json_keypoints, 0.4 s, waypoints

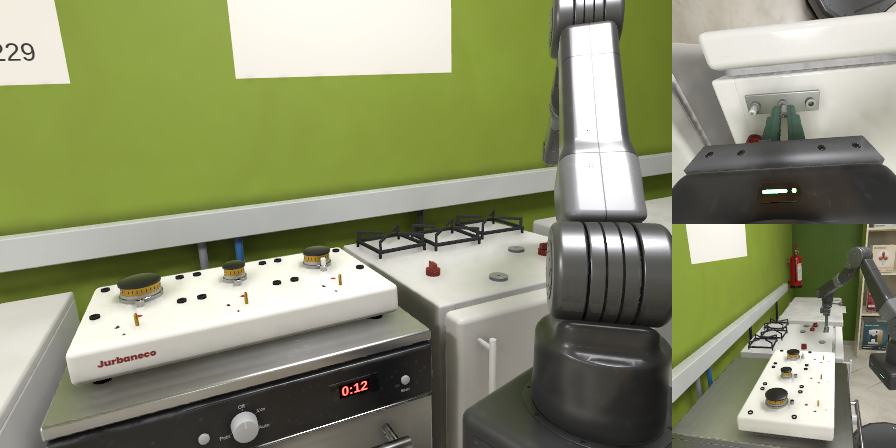R 322 -519 895, 0 0 -100, 25 97 0, 9. Base. Camera -159 528 1215, 80 -56 -23, -58 -81 -7
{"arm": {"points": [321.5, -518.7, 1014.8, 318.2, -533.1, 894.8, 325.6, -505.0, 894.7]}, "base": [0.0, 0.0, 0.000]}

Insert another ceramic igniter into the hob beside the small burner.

{"arm": {"points": [376.7, -376.8, 1059.4, 374.5, -386.6, 939.4, 379.6, -367.2, 939.4]}}
